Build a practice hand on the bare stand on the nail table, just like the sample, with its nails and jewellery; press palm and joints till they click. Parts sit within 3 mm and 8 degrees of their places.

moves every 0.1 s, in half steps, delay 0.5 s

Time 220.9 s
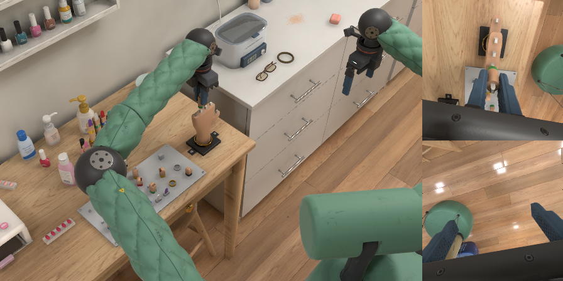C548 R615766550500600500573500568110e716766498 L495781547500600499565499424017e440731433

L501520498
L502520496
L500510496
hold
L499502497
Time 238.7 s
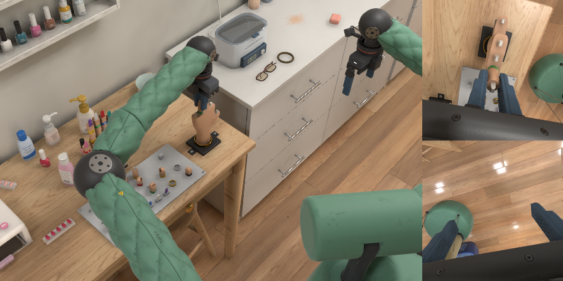C548 R615766550500600500573500568110e715766499 L495787547500600501573501431017e439734433

L499484497
L499472497
L500464496
L500470496
L499482497
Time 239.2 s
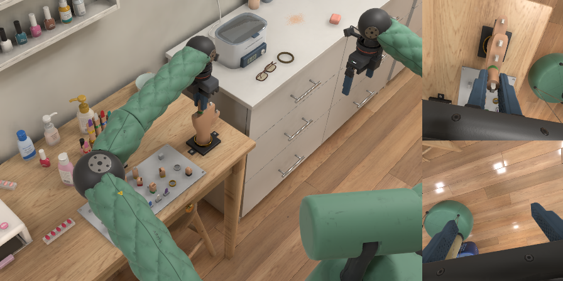C548 R615766550500600500573500568110e715767498 L495787547500600501573501431017e439734432

hold
L501496498
hold
hold
hold
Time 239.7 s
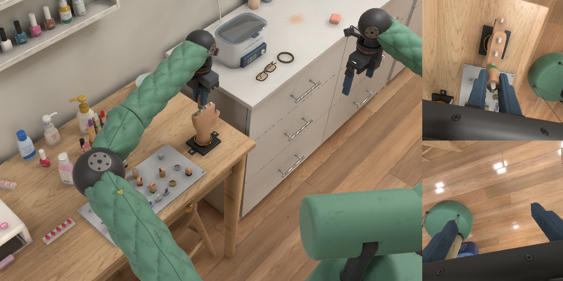C548 R615766550500600500573500568110e715767498 L495781547500600501573501431017e439732432

L500506496501500498500e508508508
L500516496
L500522496
L499520497
L499520497
L500520496
L500512496
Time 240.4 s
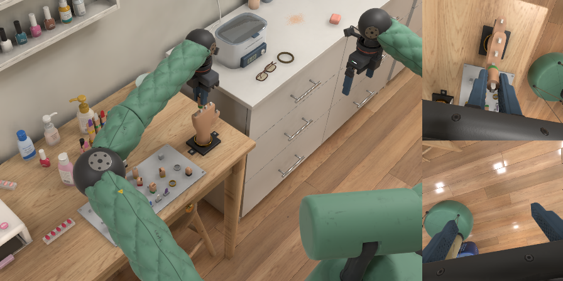C548 R615766550500600500573500568110e715767498 L495782547500600501573500431017e439731432

hold
L500502496
L500496496
hold
L500494496
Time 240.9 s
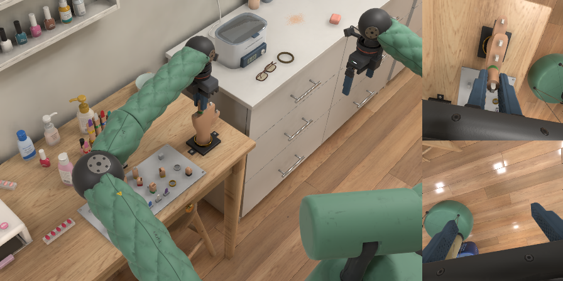C548 R615766550500600500573500568110e715767498 L495787547500600501573500431017e438734432

hold
hold
L500506496
L500516496
L499518497500500500500
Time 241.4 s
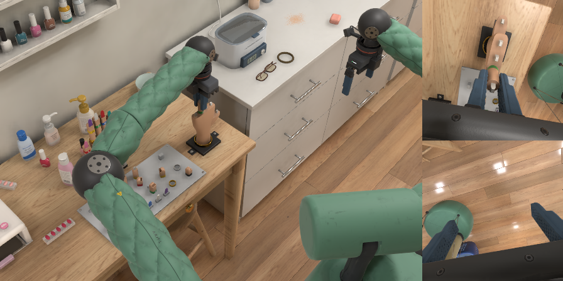C548 R615767550500600500573500568110e715767498 L495787547500600501573500431017e438735432

L499516497
L499508497
L499500497e513500510
Le510502507
L500498496
hold
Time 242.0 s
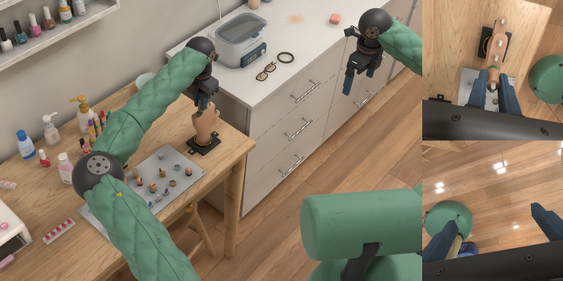C548 R615766550500600500573500568110e715766498 L495787547500600502573501431017e438735432

hold
L500486496
L500472496
L500464496
L500468496
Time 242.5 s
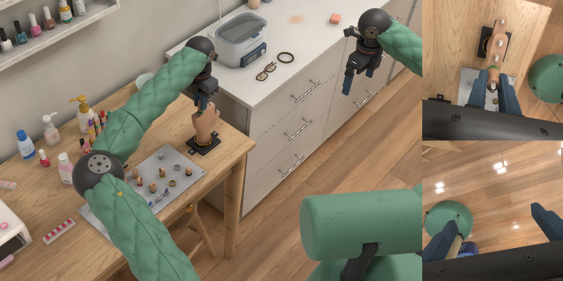C548 R615766550500600500573500568110e715767499 L495787547501600501573500431017e438734432

L499482497
L499492497
hold
hold
L501506498
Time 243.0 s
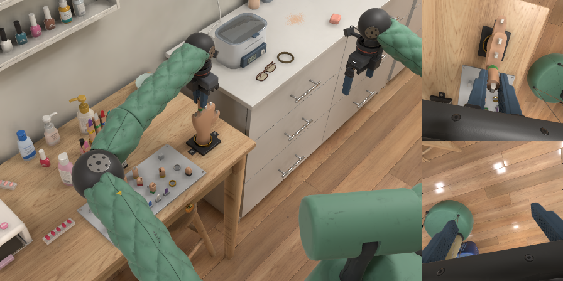C548 R615766550500600500573500568110e715767499 L495782547501600501573500431017e439732432

L501516498
L499522497
L500522496e510514513
L500520496
L500520496
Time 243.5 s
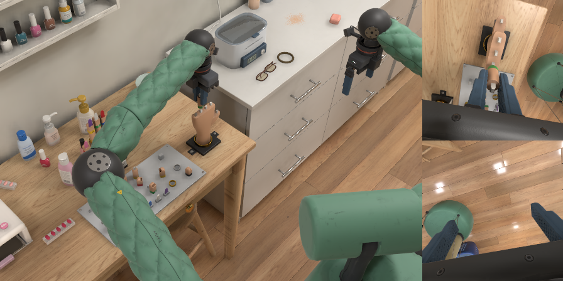C548 R615766550500600500573500568110e715767499 L495782547501600501573500431017e439732432

L499510497
hold
L499502497
L499496497
hold
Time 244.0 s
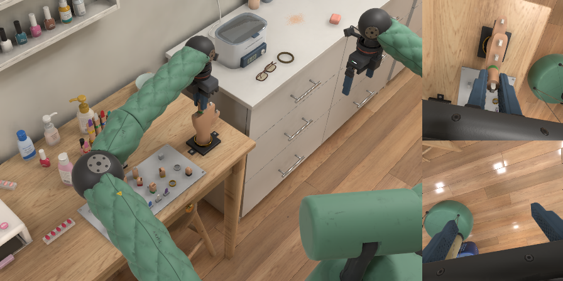C548 R615766550500600500573500568110e715767498 L495787547501600501573500431017e438734432

L500494496
hold
hold
L500506496
L500516496
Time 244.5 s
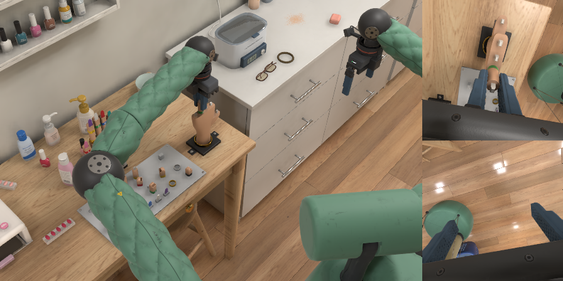C548 R615767550500600500573500568110e715767499 L495787547501600501573500431017e438734432

L499518497
L499516497
L499508497
L499500497
hold
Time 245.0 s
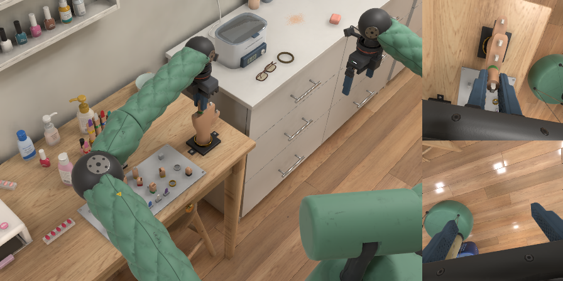C548 R615766550500600500573500568110e715767499 L495787547500600502573501431017e438734432

L500498496
hold
hold
L500486496
L500472496
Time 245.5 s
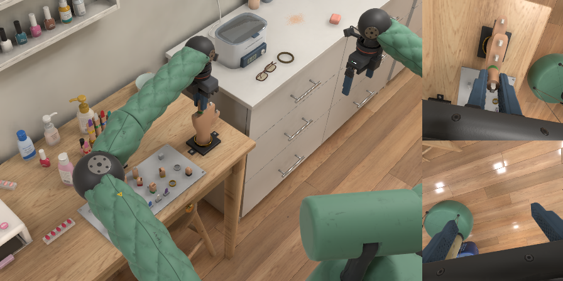C548 R615767550500600500573500568110e715767499 L495787547501600501573500431017e438735432

L500464496e518484510
L500470496
L499480497
hold
hold
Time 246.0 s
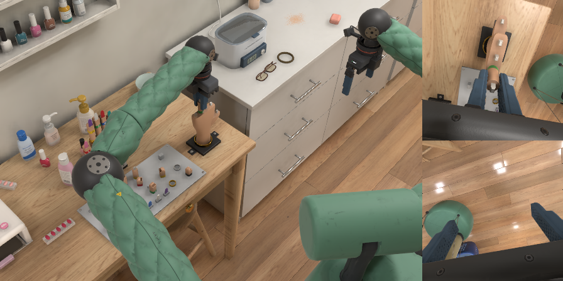C548 R615766550500600500573500568110e715767499 L495786547501600501573500431017e438735432

hold
L500476496
L493462490
L467478475
L438512458e460514472
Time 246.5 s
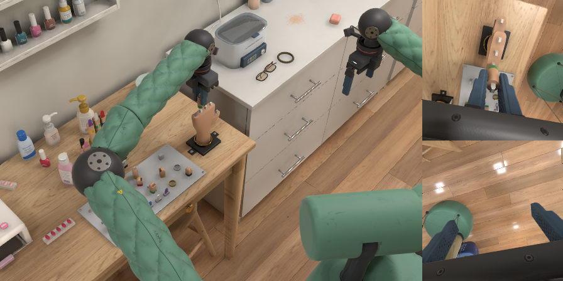C548 R615766550500600500573500568110e715767498 L495781547501600501573500431017e439731432

L421540450e445530461
L423556451e447536462
L426564450e450538460
L426564450
L426566450
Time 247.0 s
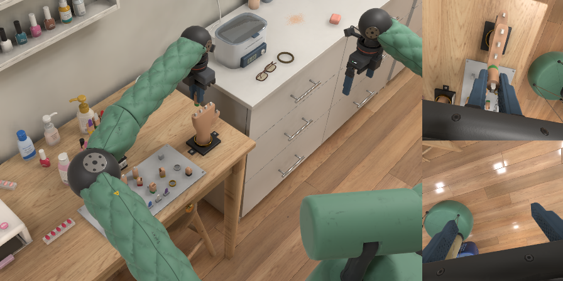C548 R615766550500600500573500568110e715767499 L488779542500600501573501431017e433730426

L428564451
L431570452e462540462
L436576457499502502500
L451580468
L470576478500500500500
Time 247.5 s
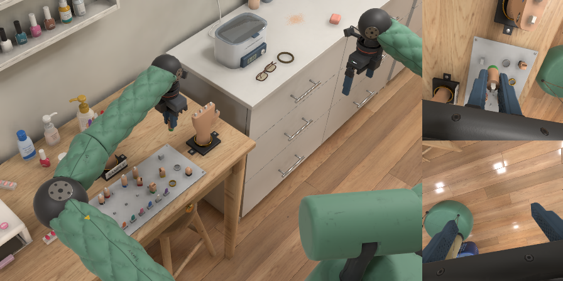C548 R615766550500600500573500568110e716767498 L468796530500600501573500431017e418739412

L483560488
L493538495e503520508
L499514497e506510511
L502502496
hold
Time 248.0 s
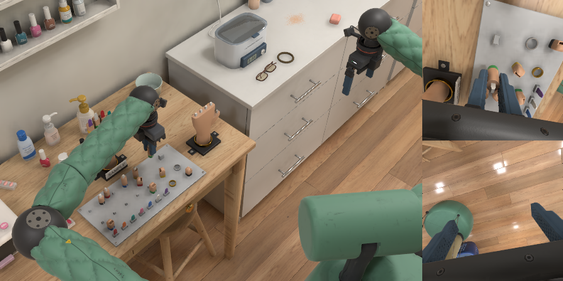C548 R615766550500600500573500568110e716767498 L454816521500600501572500431017e408749402

hold
hold
hold
L501496498
L503496499
